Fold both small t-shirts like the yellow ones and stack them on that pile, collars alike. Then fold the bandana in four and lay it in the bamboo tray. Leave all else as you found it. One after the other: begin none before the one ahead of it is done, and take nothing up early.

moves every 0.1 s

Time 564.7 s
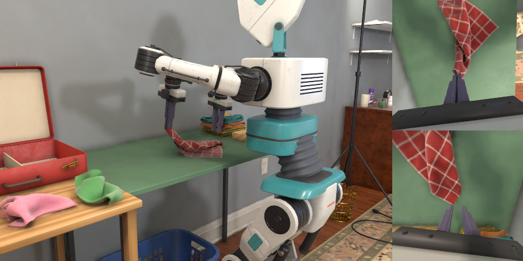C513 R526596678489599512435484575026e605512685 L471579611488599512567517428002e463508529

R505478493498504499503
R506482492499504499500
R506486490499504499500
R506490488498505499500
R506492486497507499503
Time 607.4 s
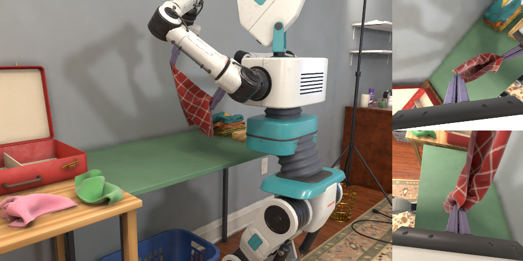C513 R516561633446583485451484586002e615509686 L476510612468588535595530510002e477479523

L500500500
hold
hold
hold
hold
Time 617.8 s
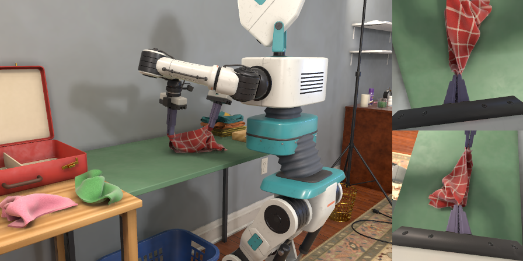C513 R518588660470593479432496574002e612520688 L472588620490599510570514430002e464510540

R503484501503501500500 L501484497
R503483501503501500500 L501483497
R503483501503500499500 L501483497
R502483501503500499500 L501482497
R503484501 L501483496
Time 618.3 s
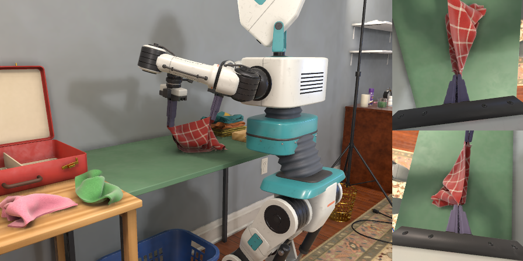C513 R520578660471595484433492574002e612515687 L472578618490599510570514430002e465506538

R502490500501500500500 L501490497
R501497500
hold
hold
hold
hold
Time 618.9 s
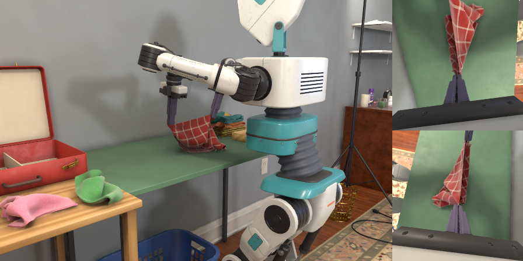C513 R520576660471595485433491574002e613514687 L473576618490599510570514430002e465505537

R499488500503501501500 L499488501502500501500
R499476501506501501500 L499477501503500502500
R499471501507501501500 L499472500504500502500
R499473502506501501500 L499472501504500502500
R498473503506501501500e499482495 L499473502503501502500
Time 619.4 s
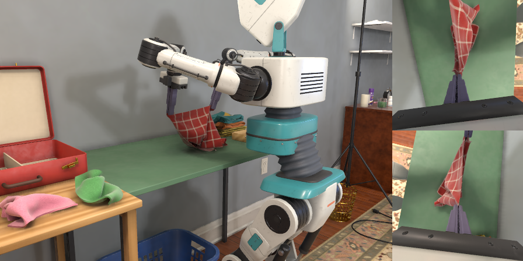C513 R520564661469595495435483574002e612508686 L472563618487598517569521431002e466501534

R498473503506501501500e498481494 L499473502503501502500
R498473502506501501500 L498473502504501503500
R498473502506501502500 L497473502504500503500e504488493
R498473503507501502500 L497473502504500502500e504489494
R498473503507501501500 L498472502504501502500e504490495
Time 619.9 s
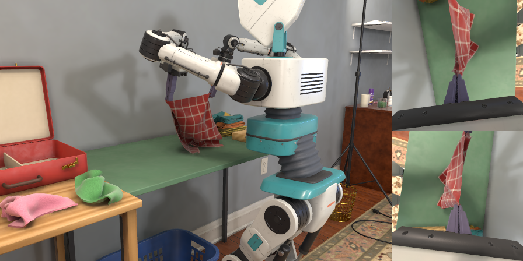C513 R519549662467594507437472572002e611499683 L471549619483596524567529432002e467496531

R497473503506502501500 L497473502504501503500
R497473503505501501500 L497473503504500503500
R497472504506501502500 L497473504503500503500
R496472504506501502500 L497473504503501503500
R496473505506501502500 L496473504504500503500
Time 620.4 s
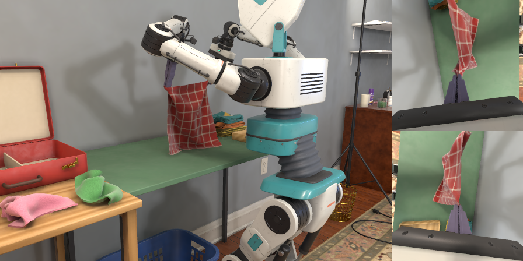C513 R517533664464592518439463570002e609491679 L469534621478593530565537433002e470491530

R495473505505501501500 L496473504504500503500
R495473505505501501500 L496473504503501504500
R495473505506501502500 L495473504503501504500
R495473506506501502500 L495473505504500503500
R496475506506501502500e498486490 L496474505504500503500e506490500
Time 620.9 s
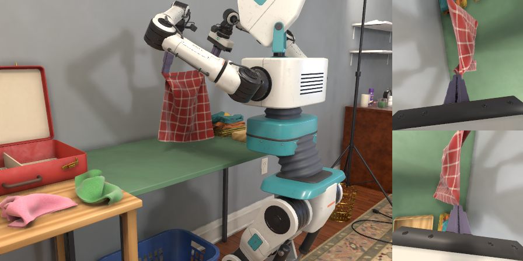C513 R514519667463589527441454567002e606484674 L467519624473589537562545436002e472487530

R497485504 L497484503e505492500
hold
hold
R500500500
hold
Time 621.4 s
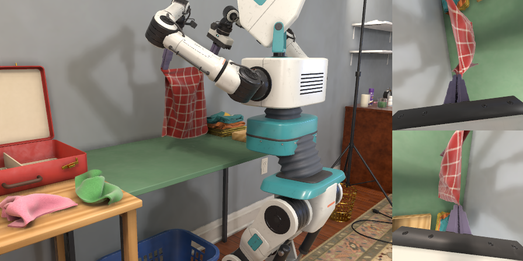C513 R514516668462588529442453566002e606482672 L466516624472588537561546436002e473485530

hold
hold
hold
hold
hold
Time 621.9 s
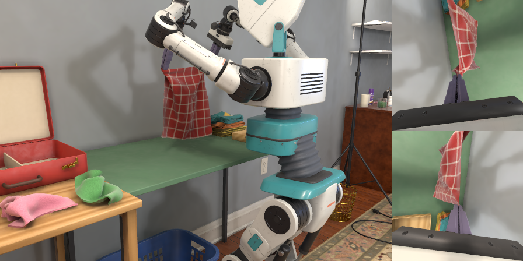C513 R514516668462588529442452566002e606482672 L466516624472588537561546436002e473485530

hold
hold
hold
hold
hold
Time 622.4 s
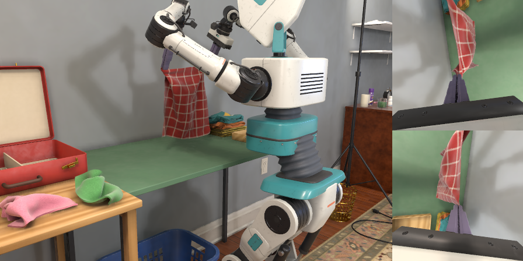C513 R514516668462588529442453566002e606482672 L466516624472588537561546436002e473485530

hold
hold
hold
hold
hold
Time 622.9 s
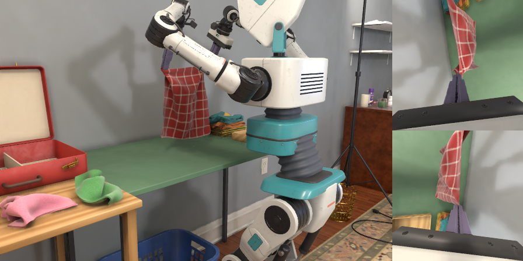C513 R514516668462588529442453566002e606482672 L466516624472588537561546436002e473485530

hold
hold
hold
hold
hold
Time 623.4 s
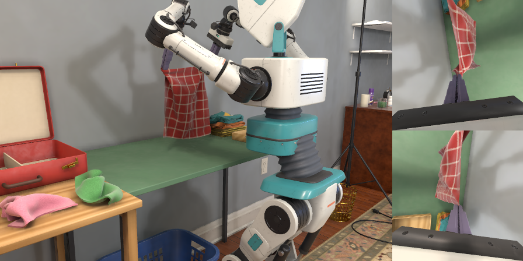C513 R514516668462588529442453566002e606482672 L466516624472588537561546436002e473485530

hold
hold
hold
hold
hold
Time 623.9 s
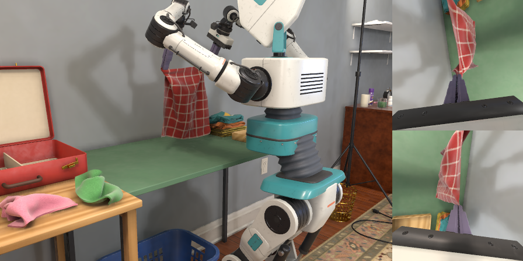C513 R514516668462588529442453566002e606482672 L466516624472588537561546436002e473485530

hold
hold
hold
hold
hold
hold
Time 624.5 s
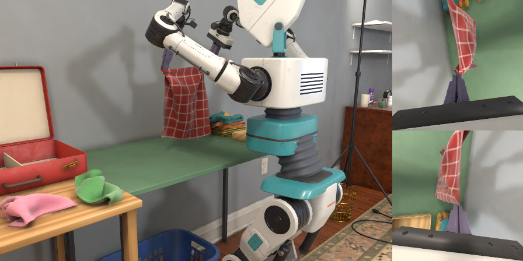C513 R514516668462588529442453566002e606482672 L466516624472588537561546436002e473485530

hold
hold
hold
hold
hold
R494502507500500499500 L493503507
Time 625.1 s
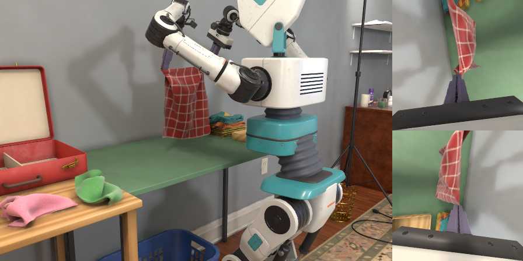C513 R514516668462588529442453566002e606482672 L466516624472588537561546436002e473485530

R487505514 L487505514
R485509516500500499500 L485509516
R487510515500500499500 L486510514500500500500
R489510513500500499500 L488511512
R489512511 L489512512500500500500
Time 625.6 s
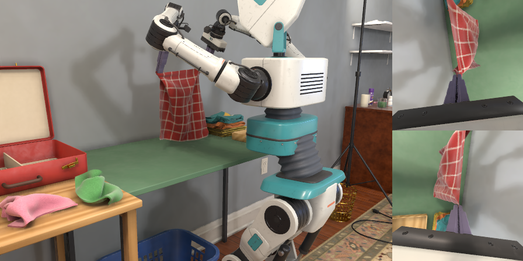C513 R507520675464589529441455567002e600485673 L459521631473589537562546436002e473487536

R489515511499500499500 L489515512499500499500
R490518511 L490517511
R492520509499499499500 L492520509499500499500
R494520506498499499500 L495520506499500499500
R498518501498500499500 L498518501499500499500
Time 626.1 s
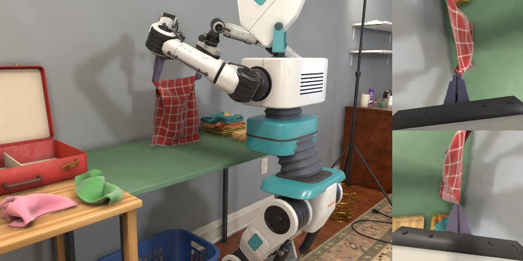C513 R502530681466590526439458567002e596490674 L455530637475590535563543435002e471491541

R503516497 L503516497499500499500
R507514493499500499500 L507515492499500499500
R510514490 L509514489498500498500
R511514488498500498500 L511514488498501498500
R512514487 L512513487
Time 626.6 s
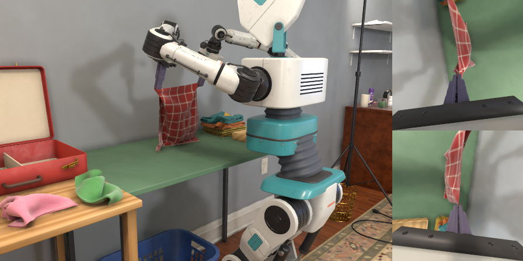C513 R506539677468592524439460568002e599493677 L458539633477592533563540434002e469494538

R513513487498500498500 L513513487499500499500e498500489
R513513487 L513513487498500498500
R512514487498500498500 L512514487498500498500
R511514487498500498500e505501502 L511514487498500498500
R512514487498500497500e505500501 L511514487498500498500
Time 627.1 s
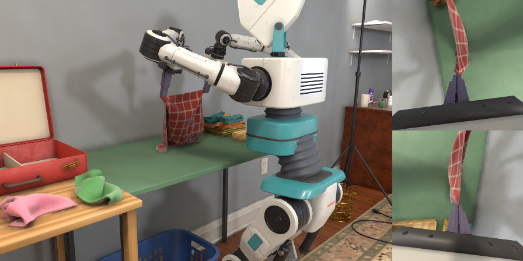C513 R512546669471593521437464569002e603494679 L465546625479593530564537433002e468496532

R513513487498500498500 L512514487497500498500
R512513487498500498500 L513514487497500498500
R512514487498499498500 L513513486498500497500
R513514486497499498500 L513514486498500497500
R513513486497500498500 L513513486498500498500
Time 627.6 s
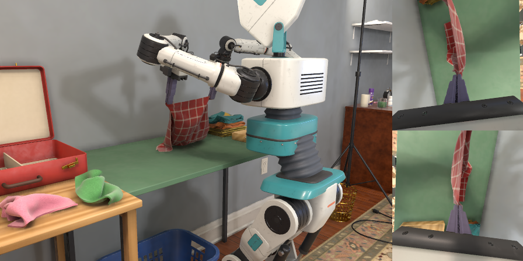C513 R519553663473595518436468570002e606496680 L471553619483595527566532431002e466499527

R513513487498500498500 L513513487497501498500
R512513487498500497500 L512513487497501498500
R512513487498500497500 L512513487498500498500
R512513487497500498500 L512513487498500498500
R512513487497500498500 L512513487497500497500e500500496
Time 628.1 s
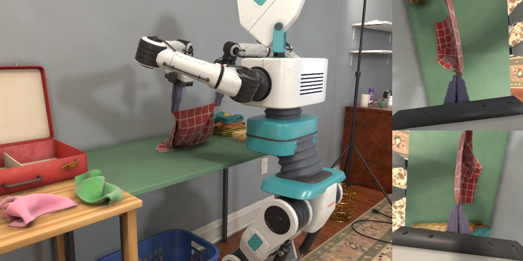C513 R526561655477596514435474571002e607498682 L479561611486596523566526430002e465501524

R512513487497500497500 L512513487497500497500
R512513487498500497500 L511512487498500498500
R512512488498500498500 L511512487498500498500
R511512488497500498500 L512512488497500498500
R511512488497500498500 L512512488497500497500
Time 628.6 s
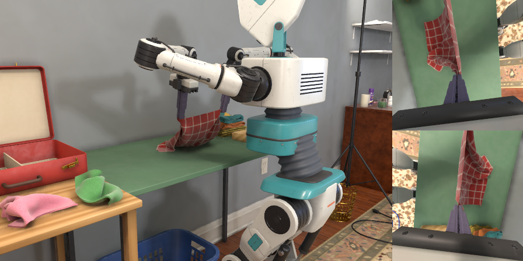C513 R532568648481598510434480572002e608500683 L485568604490598518567520429002e465502521

R512512488498499498500 L511512488497500497500
R512512488498499498500e501501500 L511512488
R511512488497500497500 L512512488498500498500
R511511487497500497500 L512512487497500498500
R512512487498500498500 L511512487497500497500
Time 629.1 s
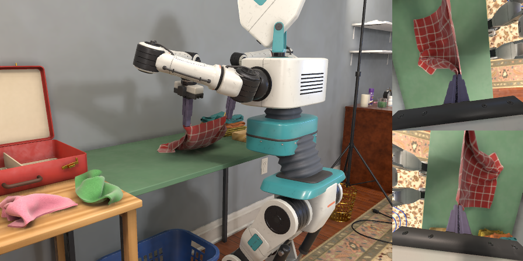C513 R539574641486599505433486573002e608502683 L491574597494599514568514428002e464505519

R512513488498500498500 L511512488498500498500
R512512488497500498500 L512513488498501498500
R511512487497500498500 L512513487497501498500
R511512487498500498500 L512512487497500497500
R512512487498500497500 L512512487498500497500e500501495
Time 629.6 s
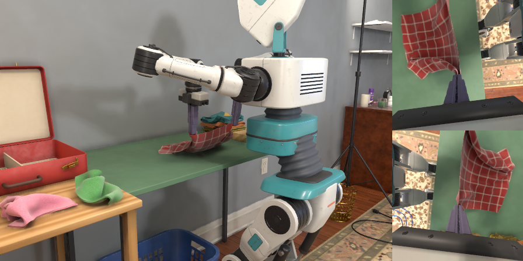C513 R545580635489599502433491573002e607505684 L497581591498599510568509427002e464508518

R512512488497500497500 L511512488498500498500e500501497
R512513488497499498500 L511512488498500498500
R512513488498500498500 L512512488497500498500
R511512487498500498500 L512512488497500498500
R511512488497500498500 L512512487498500498500
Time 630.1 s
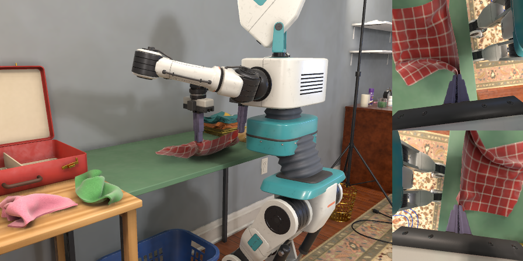C513 R551587628493600498432497573002e605508685 L503587584501600506568503427002e463510517

R511511489497500498500e498503500 L511512488498500498500
R507507493 L507507493
L502502498
R500500499 L500500500500500499500
hold
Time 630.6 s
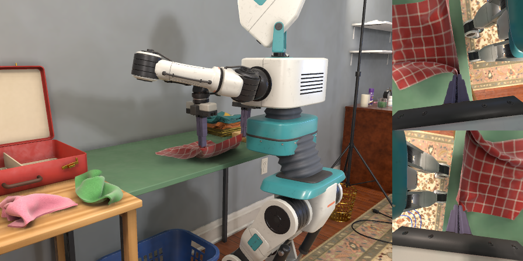C513 R555591624495600495432501573002e605509685 L507591580504600504568500427002e463512516

hold
hold
hold
R498495503501500501500 L498494502501494501500
R496489506502500501500 L495489505501488501500
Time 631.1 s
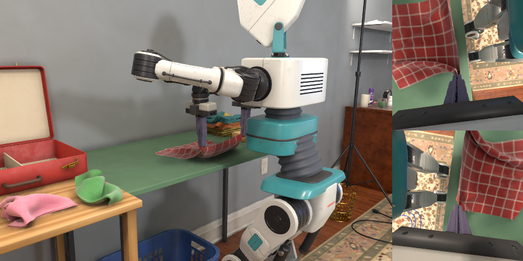C513 R554591624495600495432500573002e605509685 L507591580504600504569500428002e463511516

R495487507502500501500 L494487507501485500500
R494487507502500501500 L495487507501485500500
R494487507502500502500 L495487507502485500500
R494487508 L494487507502486500500
R494487508502500501500 L494487507502486501500
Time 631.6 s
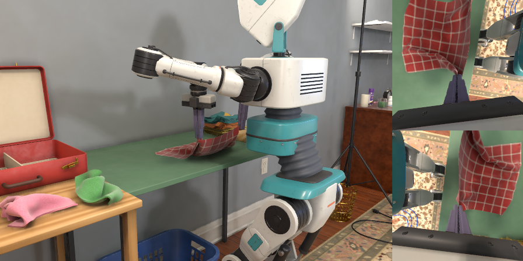C513 R551583628492600499432495573002e607505684 L504583584502600508588502452002e464509515

R494488508502500501500 L494487508501485501500e502489502
R494488507502500502500 L494487508501485500500
R494487508502500502500 L493487508502486500500
R493487508 L493487508502486501500
R493487508502500501500 L493487508502485501500
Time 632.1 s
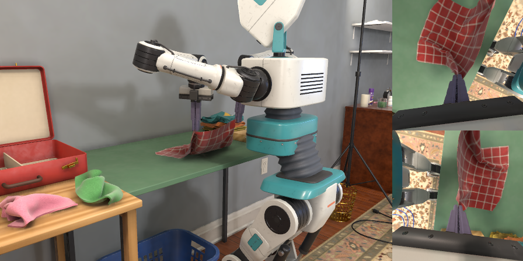C513 R548576633489599502432491573002e609502684 L500576588498599511597504478002e465504516

R494487509502500502500 L493487509501485501500
R494487509502500502500 L493487508501486500500
R493487509502500502500 L493487508502486500500
R492487509 L493487509503485499500
R492487510502500501500 L493487509503486499500
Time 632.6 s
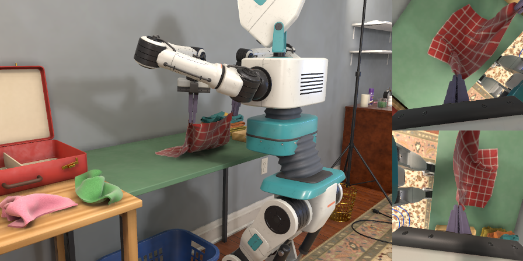C513 R544569637486599505433486573002e610500683 L497569593495599513600505503002e466501517

R492487510502500502500 L492487510503486499500e503492500
R493487510502500502500e504493498 L491487510503486499500
R493487511e503493498 L491487510503485499500
R492487511502500501500 L491487510503485500500
R491487511502500502500 L491487510503486500500
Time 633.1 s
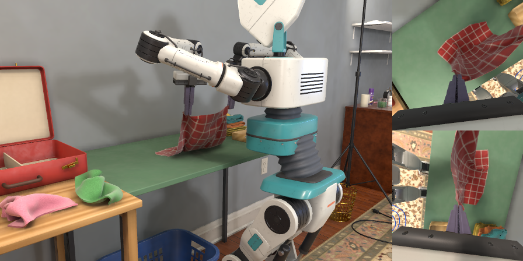C513 R540561643483598509433482572002e612497682 L492561599492598517594502533002e467497518

R492487510502500502500 L491487510503486499500
R492487510502501502500 L492487510503486499500
R491487511502500502500 L492487510503486499500
R492487511502500502500 L491487510503485499500
R492488511502500502500 L491488510503485499500
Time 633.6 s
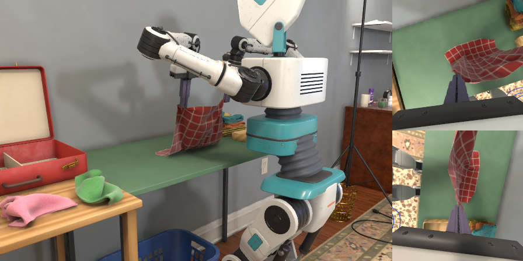C513 R535554649480597512434478572002e612495681 L487554604489597520582497558002e468494520

R492488511502500502500 L491488510503486500500
R492488511502500501500 L491488510504486499500
R492488510502500501500 L492488510504486498500
R492488510502500502500 L492488510504486498500
R493488510 L491488510504486498500
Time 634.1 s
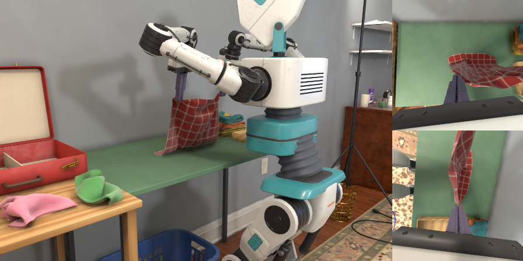C513 R531548655477596515435473571002e612493681 L482548610486596523563491577002e470491523

R493489510501500501500 L491489510504486498500e504493503
R492489510502500501500 L492489509504486498500
R492489511502500502500 L492489509504486498500
R492489511 L491489510504486498500
R493489511502500502500 L491489510504486497500
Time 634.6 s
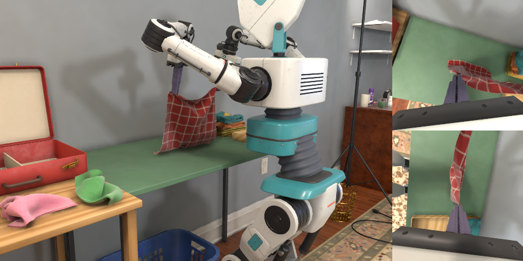C513 R527542660475595517435471570002e611492680 L478542614484595526542483589002e471488525

R492489511 L491489510504486497500
R492489510502501502500 L491489509504486498500
R493489510e499494497 L491489509504486498500
R493488511502500502500 L492489510504486498500
R492488511 L492488510504486498500
